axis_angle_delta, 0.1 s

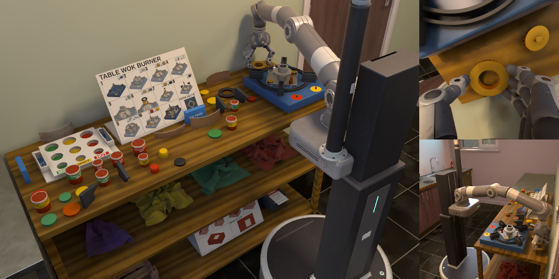R 806 -180 42, 0 0 -100, 36 93 0, 82, tips 0 -53 176, 30 42 178, 0 52 178, -30 42 178. Base. Camera -755 1002 1010, 70 -39 -60, -51 -86 -4

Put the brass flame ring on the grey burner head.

position: -0.3 0.0 4.1; gripper: 6.7; thumb: 0.0 1.2 -0.1; index: 0.0 -0.5 -0.1; middle: 0.0 -1.3 -0.1; ring: 0.0 -0.4 -0.1
base: 0.0 0.0 0.0
